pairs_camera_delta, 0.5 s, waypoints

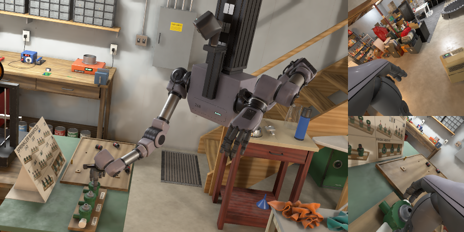R -400 336 1934, -16 92 35, -30 -39 87, 68, tips 15 5 124, 24 88 125, 5 88 125, -11 40 66, -27 38 59. L 199 100 1269, -16 92 36, 62 -19 76, 96, tips 15 12 123, 26 -105 124, 5 -106 125, -16 -106 122, -40 -102 103. Base. Camera 1148, 16 -92 -36

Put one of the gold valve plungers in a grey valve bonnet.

R: position x=+20 y=-54 z=+74 rotation rx=+2.2 ry=-11.3 rz=-4.7 grip=-29 thumb thumb_x=+0 thumb_y=+16 thumb_z=+0 index index_x=-1 index_y=-16 index_z=+0 middle middle_x=+0 middle_y=-16 middle_z=+0 ring ring_x=+0 ring_y=+0 ring_z=+0 little little_x=+0 little_y=+0 little_z=-1 | L: position x=+0 y=+0 z=+0
